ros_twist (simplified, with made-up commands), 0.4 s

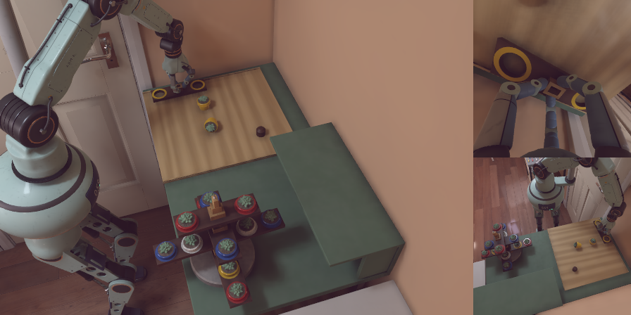R 354 413 36, 0 1 -100, -98 -18 0, 20, tips 0 -16 145, 17 8 146, -18 7 145. Base. Camera 473 -899 1130, 4 65 -76, 99 -11 -4

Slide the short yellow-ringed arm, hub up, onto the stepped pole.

twist: {linear: {x: 0.003, y: -0.027, z: 0.066}, angular: {x: 0.00, y: 0.00, z: -0.02}}
gripper: {position: 0.006}
thumb: {thumb_x: 0.000, thumb_y: 0.000, thumb_z: 0.000}
index: {index_x: 0.000, index_y: 0.004, index_z: 0.002}
middle: {middle_x: 0.003, middle_y: 0.003, middle_z: 0.001}
cmd_vel: {linear: {x: 0.000, y: 0.000}, angular: {z: 0.000}}
